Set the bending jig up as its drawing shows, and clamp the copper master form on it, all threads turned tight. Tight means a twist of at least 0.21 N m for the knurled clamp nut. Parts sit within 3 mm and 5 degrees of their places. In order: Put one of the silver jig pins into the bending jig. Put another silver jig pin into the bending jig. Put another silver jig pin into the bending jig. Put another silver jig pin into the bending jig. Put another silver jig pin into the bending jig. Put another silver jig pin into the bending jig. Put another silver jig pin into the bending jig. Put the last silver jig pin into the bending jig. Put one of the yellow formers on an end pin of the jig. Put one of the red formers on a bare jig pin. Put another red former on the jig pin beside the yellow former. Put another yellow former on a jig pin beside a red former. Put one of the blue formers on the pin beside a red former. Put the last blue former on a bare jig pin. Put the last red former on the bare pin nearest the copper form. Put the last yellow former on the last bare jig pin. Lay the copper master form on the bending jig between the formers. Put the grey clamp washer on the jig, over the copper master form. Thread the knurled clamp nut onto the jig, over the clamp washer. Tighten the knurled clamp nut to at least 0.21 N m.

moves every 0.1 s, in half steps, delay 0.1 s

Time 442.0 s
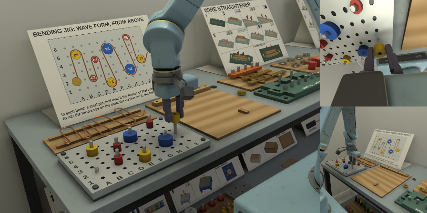C522 R499578421500600500580500560025e554467413

R499530502
R500530500
R501528498
R502522501
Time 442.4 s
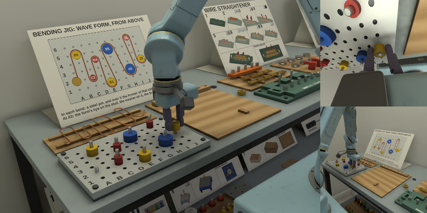C522 R499584421500600500580500560025e550469415

R500514500
R500506500
hold
hold
R500502500500500500510
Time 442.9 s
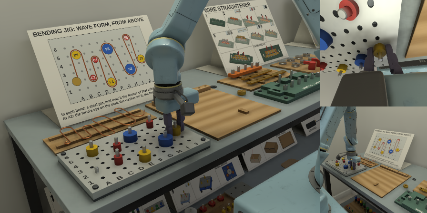C522 R499587421500600500580500560025e548471416

R500502500500500500508
hold
hold
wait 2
R498490499
